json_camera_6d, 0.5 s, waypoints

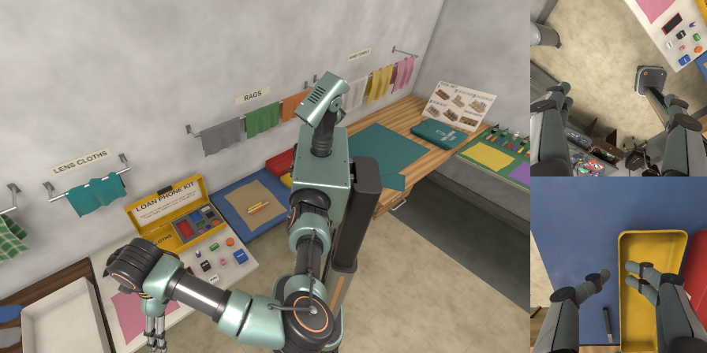R 205 14 1762, 3 73 69, -61 -53 58, 20, tips 0 -20 145, 12 17 146, -12 17 146. L -223 328 648, 3 73 69, 18 -68 71, 126, tips 0 75 145, 12 -74 147, -12 -74 147. Base. Camera 2072, -3 -73 -69
{"right": {"position": [0.205, 0.014, 1.762], "rotation": [-0.789, 0.437, -0.431, -0.614, -0.532, 0.584], "gripper": 0.020, "thumb": [0.000, -0.020, 0.145], "index": [0.012, 0.017, 0.146], "middle": [-0.012, 0.017, 0.146]}, "left": {"position": [-0.223, 0.328, 0.648], "rotation": [-0.983, -0.101, 0.154, 0.181, -0.680, 0.711], "gripper": 0.126, "thumb": [0.000, 0.075, 0.145], "index": [0.012, -0.074, 0.147], "middle": [-0.012, -0.074, 0.147]}, "base": [0.000, 0.000, 0.000]}

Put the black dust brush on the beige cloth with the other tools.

{"right": {"position": [0.372, -0.034, 1.833], "rotation": [-0.778, 0.450, -0.439, -0.628, -0.526, 0.574], "gripper": 0.022, "thumb": [0.000, -0.020, 0.145], "index": [0.012, 0.019, 0.146], "middle": [-0.012, 0.019, 0.146]}, "left": {"position": [-0.223, 0.328, 0.648], "rotation": [-0.983, -0.101, 0.154, 0.181, -0.680, 0.710], "gripper": 0.126, "thumb": [0.000, 0.075, 0.145], "index": [0.012, -0.074, 0.147], "middle": [-0.012, -0.074, 0.147]}, "base": [0.000, 0.000, 0.000]}
